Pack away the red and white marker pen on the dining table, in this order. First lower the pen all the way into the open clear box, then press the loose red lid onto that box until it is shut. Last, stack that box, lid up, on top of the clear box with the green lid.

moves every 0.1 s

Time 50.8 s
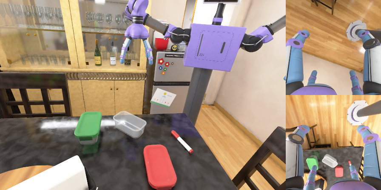C530 R493554455500600500576500435195t500390679i609500679m500609679r391500679 L708553401500600500402500521195t500610679i610500679m500390679r390500679

Rt500501500i499500500m500499500r501500500
R501504493498498496500t500512500i488500500m500488500r512500500
R504510481495494490500
R506517469491491485500t500510499i489500499m500489499r511500499
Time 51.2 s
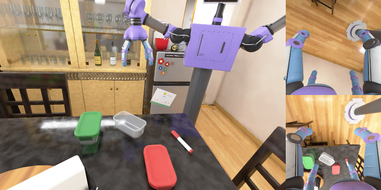C530 R494557450510599495579489440177t500402679i598500679m500598679r402500679 L708553401500600500402500521195t500610679i610500679m500390679r390500679

R509522460486489480500t500506499i490500499m500490499r510500499
R510525456483490478500t500505500i489500500m500489500r511500500
R510525456481492479500t500506500i488500500m500488500r512500500
R510523457480494481500t500507500i487500500m500487500r513500500
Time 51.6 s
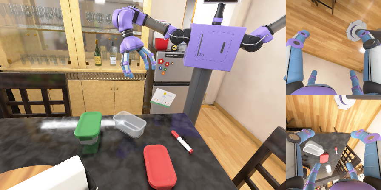C530 R500567431541588476578452459156t500409679i585500679m500585679r415500679 L708553401500600500402500521195t500610679i610500679m500390679r390500679

R510522461479497483500t500508500i488500500m500488500r512500500
R509521465479500485500t500508500i488500500m500488500r512500500
R508518469480502487500t500509500i488500500m500488500r512500500
R508516474481503489500t500509500i488500500m500488500r512500500
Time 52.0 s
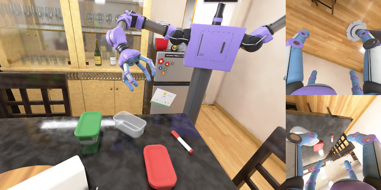C530 R504575416558567454566428477131t500420679i570500679m500570679r430500679 L708553401500600500402500521195t500610679i610500679m500390679r390500679

R509516476482504490500t500510500i488500500m500488500r512500500
R508515479483506491500t500510500i488500500m500488500r512500500
R508514481483508493500t500512500i488500500m500488500r512500500
R509513483483509493500t500512500i488500500m500488500r512500500
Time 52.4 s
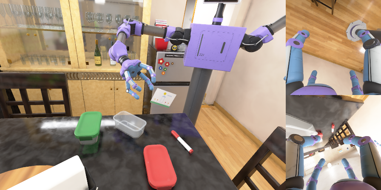C530 R507580407559546434555417492103t500433679i556500679m500556679r444500679 L708553402500600500402500521195t500610679i610500679m500390679r390500679

R509513484484510494500t500512500i488500500m500488500r512500500
R510512485485511495500t500512500i488500500m500488500r512500500
R508509488487512496500t500512500i488500500m500488500r512500500
R507508492491511498500t500512500i490500500m500490500r510500500
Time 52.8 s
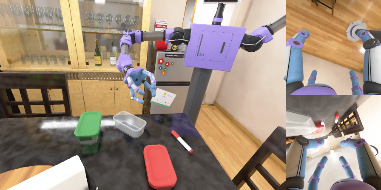C530 R510584401550527418549413501074t500449679i542500679m500542679r458500679 L708553402500600500402500521195t500610679i610500679m500390679r390500679

R507507494493511499500t500512500i495500500m500495500r505500500
R507507495493514499500t500512500i496500500m500496500r504500500
R508508495493516499500t500502499i494500498m500494498r506500498
R509508496495516500500t500510495i481500492m500480492r520500492
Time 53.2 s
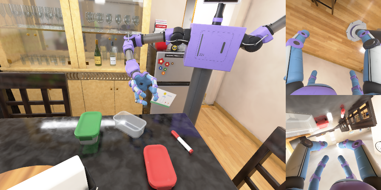C530 R513587398533518407548412500056t500459678i535500678m500535678r465500678 L708553401500600500402500521195t500610679i610500679m500390679r390500679

R509506496498516500500t500503499i497500499m500497499r503500499
R508505495500516500500t500511498i489500496m500489496r511500496
R509505493502514501500t500515495i484500492m500484492r516500492
R512507493504511501500t500496502i506500503m500507503r493500503
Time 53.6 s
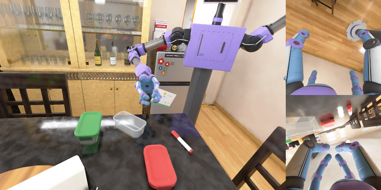C530 R515589396512519403548413489024t500474674i518500671m500518671r482500671 L708553401500600500402500521195t500610679i610500679m500390679r390500679

R515507491507508501500t500492504i515500506m500515506r485500506
R515507489509506502500
R515507487510503504500
R516508485512501505500
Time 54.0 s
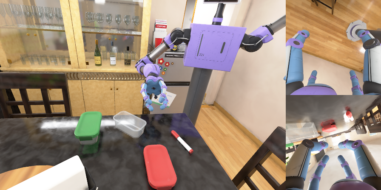C530 R522593391504532405550417475053t500463679i536500679m500536679r464500679 L708553402500600500402500521195t500610679i610500679m500390679r390500679

R516508482513498506500
R517509480514496506500
R518510479515494507500
R519510478516492508500
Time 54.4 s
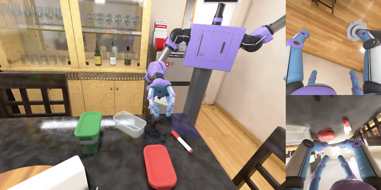C530 R530597382507551414560429463054t500463679i537500679m500536679r464500679 L708553401500600500402500521195t500610679i610500679m500390679r390500679

R520510475518491508500
R522511473519490508500
R524512471521488509500
R526514470523487511500
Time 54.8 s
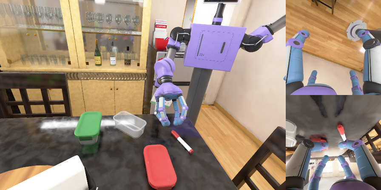C530 R539603370513574434575449457054t500463679i537500679m500537679r463500679 L708553402500600500402500521195t500610679i610500679m500390679r390500679

R526514471525487511500
R526513473525487511500
R523512476523488511500
R520511480521490510500
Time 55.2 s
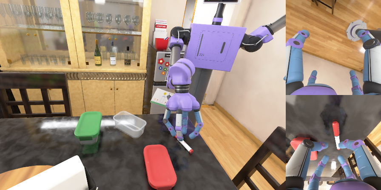C530 R550610360510594467589477460054t500463679i537500679m500537679r463500679 L708553401500600500402500521195t500610679i610500679m500390679r390500679

R518510483520491509500
R516510487518492508500
R514510490516493507500
R510509493512495505500
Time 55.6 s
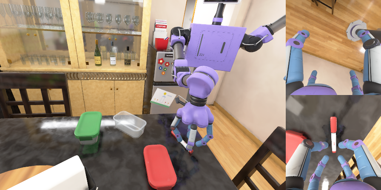C530 R557614355502600494595496468054t500463679i537500679m500537679r463500679 L708553401500600500402500521195t500610679i610500679m500390679r390500679

R507507496509497503500
R503504499505499502500
hold
hold
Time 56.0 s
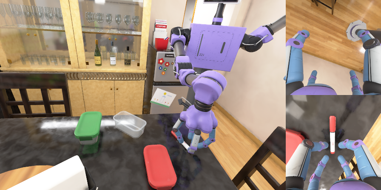C530 R558616355500600500595500470054t500463679i537500679m500537679r463500679 L708553401500600500402500521195t500610679i610500679m500390679r390500679

R497508498
R495516497
R496518498
R499514500499500500500
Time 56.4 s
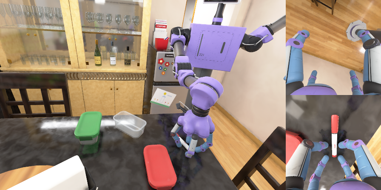C530 R556622354500600500595500469054t500463679i537500679m500537679r463500679 L708553401500600500402500521195t500610679i610500679m500390679r390500679

R500509500
R500504500
hold
hold
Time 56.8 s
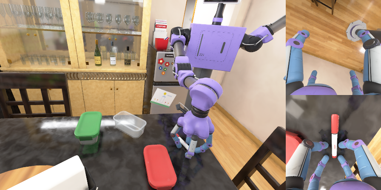C530 R556622354500600500595500470054t500463679i537500679m500536679r464500679 L708553402500600500402500521195t500610679i610500679m500390679r390500679

R500502501t500505500i495500500m499496500r505500500
hold
R500501500t500505500m500495500r505500500
Rt500505500i495500500m500495500r505500500
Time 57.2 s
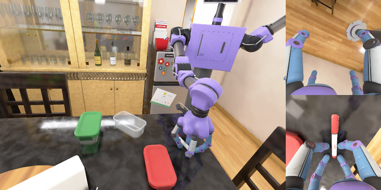C530 R556622354500600500595500470044t500469679i533500679m500532679r468500679 L708553401500600500402500521195t500610679i610500679m500390679r390500679

Rt500505500i495500500m500495500r505500500
Rt500505500i495500500m500495500r505500500
Rt500505500i495500500m500495500r505500500
Rt500505500i495500500m500495500r505500500
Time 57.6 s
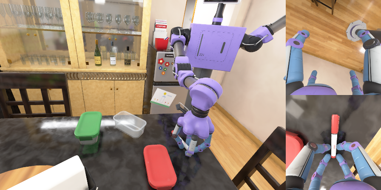C530 R556622354500600500595500469032t500475679i527500679m500527679r474500679 L708553401500600500402500521195t500610679i610500679m500390679r390500679

Rt500505500i495500500m500495500r505500500
Rt500505500i495500500m500495500r505500500
Rt500500499i500500499m500498500r501500500
R500501501t500503498i495500497m500495497r505500497
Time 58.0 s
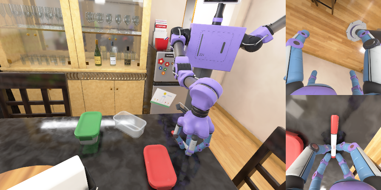C530 R556622354500600500595500470027t500477679i525500679m500524680r477500680 L708553401500600500402500521195t500610679i610500679m500390679r390500679

Rt500506496i491500495m500491495r509500495
Rt500509496i488500495m500488494r512501494
R500498499m499490495
R499489500i491498496r509502495
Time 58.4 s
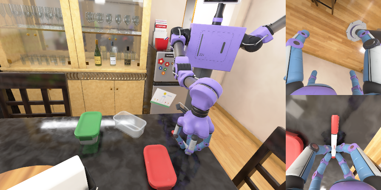C530 R556621354500600500595500470021t500480678i521502677m502521678r481498677 L708553401500600500402500521195t500610679i610500679m500390679r390500679

R495479501500499500500t500506497i492496496m497492496r507503496
R482472504500495500500i492495496
R468471508501490501500
R457471511502488502500
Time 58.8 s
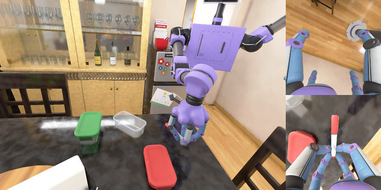C530 R547610357499600500598501479021t500480678i521502677m502521678r481498677 L708553401500600500402500521195t500610679i610500679m500390679r390500679

R451472513502488502500
R448476514501488501500i492494496m496492496r507504497
R446482516499487499500
R444490518498487497500
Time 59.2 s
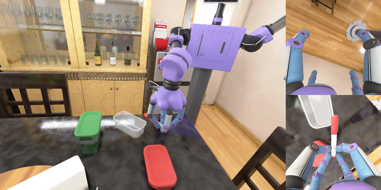C530 R524600364499600499600501498021t500480678i521502677m502521678r480499677 L708553401500600500402499521195t500610679i610500679m500390679r390500679

R444496520497488496500
R448502521497489495500i492493496m495492496r507505497
R454506521498490495500
R465507517498493496500
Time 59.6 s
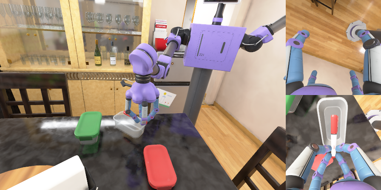C530 R503601373506600495599495514022t500480678i521501677m502521678r480499678 L708553401499600500402499521195t500610679i610500679m500390679r390500679

R477507513499496497500
R489503507
R496501502
Rt500507496i492492496m494492496r507506496
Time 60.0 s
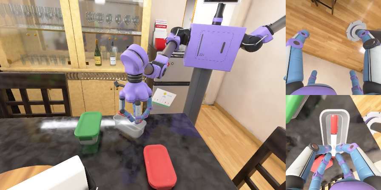C530 R499603375508599494598493517022t500480678i521501677m502521678r480499678 L708553401500600500402500521195t500610679i610500679m500390679r390500679

R500500500
R500500500499500499500
R499504501496500495500
R496508502493500490500
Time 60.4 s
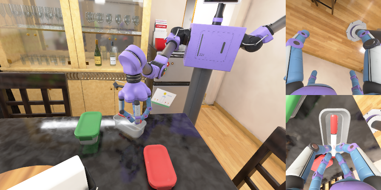C530 R498604376513599491598489517022t500480678i521501677m502521678r480499677 L708553401500600500402500521195t500610679i610500679m500390679r390500679

R496509503492500489500
R496508502493500490500
R498508502494500491500t501507496m493492495r507507496
R497508502495500492500
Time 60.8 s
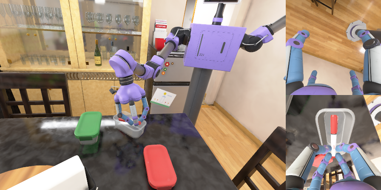C530 R498608376527594481595477519022t500480678i521501677m501521677r480499677 L708553401500600500402500521195t500610679i610500679m500390679r390500679

R497508502495500493500
R498507501495500493500
hold
R499501500
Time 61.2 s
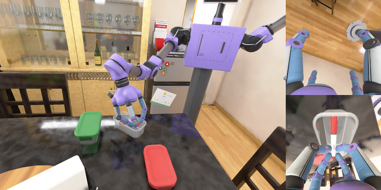C530 R497610376534591476593471520022t500480678i521501677m501521677r480499677 L708553401500600500402500521195t500610679i610500679m500390679r390500679

hold
hold
Rt501505497i494496497m496494497r505504497
Rt500502499i498498499m498498499r502502499
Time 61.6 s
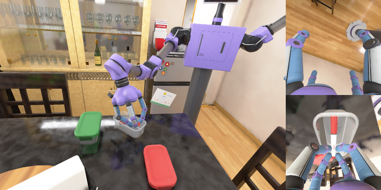C530 R497610376534591476593471520022t500479678i521501677m502521677r480499677 L708553401500600500402500521195t500610679i610500679m500390679r390500679

R500499500t500499500i501500500m500501500r499500500
Rt500497500i503499500m500503500r497500500
Rt500495500i505499500m499505500r495501500
Rt500492501i507498501m498508501r491502501
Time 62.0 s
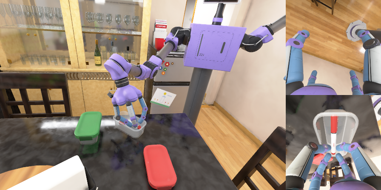C530 R497609376534591476593471520030t500475678i525501678m501524677r477499677 L708553401500600500402500521195t500610679i610500679m500390679r390500679

Rt500494501m499506501r493501501
hold
Rt500497501i504500501r498500501
R500499500t500496502i505501502m499501501
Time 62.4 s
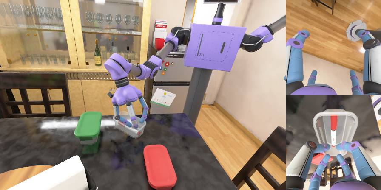C530 R497609376534591476593471520037t500472678i527499678m501529678r471500679 L708553401500600500402500521195t500610679i610500679m500390679r390500679

R500497500
R500495500t500496501i505501502
R500492500i504501501
R500488500t500499500i502501500
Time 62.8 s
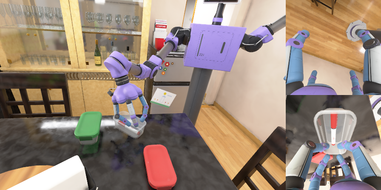C530 R497606376534591476593471520042t500468679i532500680m500530679r470500679 L708553401500600500402500521195t500610679i610500679m500390679r390500679

R500485499t500501500i499500500
R503484495t500502500
R506483489
R508479484
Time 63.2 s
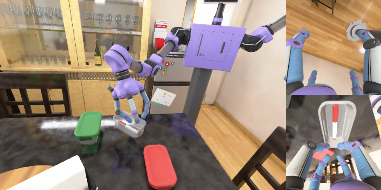C530 R498599373534591476593471520041t500470679i531500680m500530679r470500679 L708553401500600500402500521195t500610679i610500679m500390679r390500679

R510476483
R509479486
R507485490
R503493495
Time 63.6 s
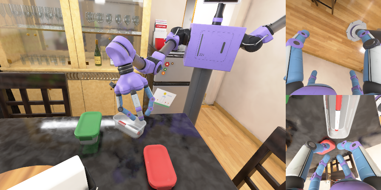C530 R502591368534591476593470520040t500470679i531500679m500530679r470500679 L708553401500600500402500521195t500610679i610500679m500390679r390500679

hold
hold
Rt500486499i492500500m500508499r492500499
Rt500484500i487500496m500509500r490500500
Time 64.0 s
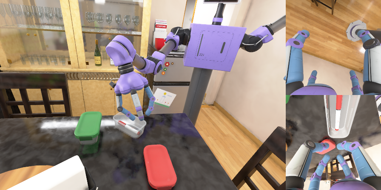C530 R502591368534591476593471520051t500463679i527500680m500533678r467500678 L708553401500600500402500521195t500610679i610500679m500390679r390500679

Rt500482501i483500492m500510500r482500505
Rt500479501i483500491m500512501r482500504
Rt500478500i484500490m500512501r482500503
Rt500479499i485500489m500513501r481500502
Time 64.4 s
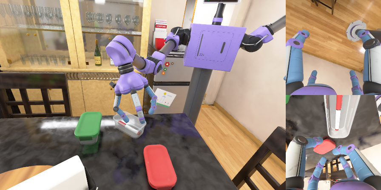C530 R502591368534591476593471520091t500437680i507500669m500547680r446500683 L708553401500600500402500521195t500610679i610500679m500390679r390500679

Rt500485499i485500489m500513501r481500502
Ri486500488m500513500r481500501
Ri487500488m500513500r481500500
Ri488500487m500513500r481500499
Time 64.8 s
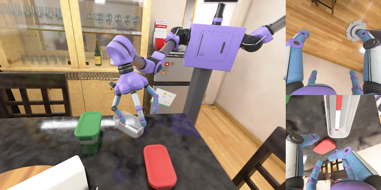C530 R502591368534591476593471520117t500426679i490500654m500562680r423500684 L708553401500600500402500521195t500610679i610500679m500390679r390500679

Ri489500487m500513499r481500498
Ri489500486m500510499r481500497
R501500499i490500486r482500496
R506505491499500501500i491500486r486500497
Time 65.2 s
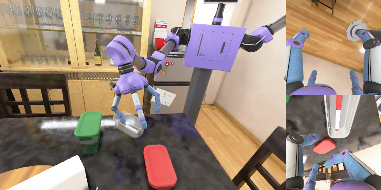C530 R502591367534591476593471520129t500426679i477500638m500574679r400500681 L708553401500600500402500521195t500610679i610500679m500390679r390500679

R511511482498501503500i494500489r490500498
R518517471496503505500i497500491m500501500r492500498
R523521464495504507500i499500493
R527525459494504509500i500500494
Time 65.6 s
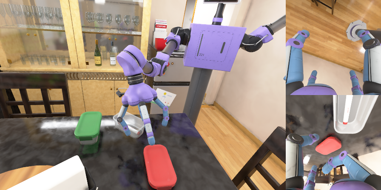C530 R510599354526592470596479518129t500426679i473500626m500575679r391500679 L708553401500600500402500521195t500610679i610500679m500390679r390500679

R527526457493504511500i500500494
R525526459492504511500i500500494
R523525463492503510500i501500494
R517521472493503509500i501500494
